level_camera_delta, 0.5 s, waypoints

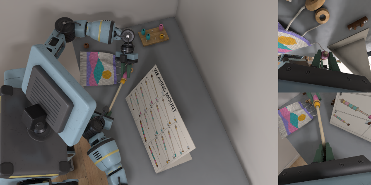R -111 1393 550, 27 71 65, 93 -1 -38, 9. L -26 1370 758, -5 70 -71, 86 -34 -39, 23. Base. Camera 1440, 3 90 43, 100 -3 0

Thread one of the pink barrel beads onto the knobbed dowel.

R500500500500500500491 L500500500500500500517 B500500500
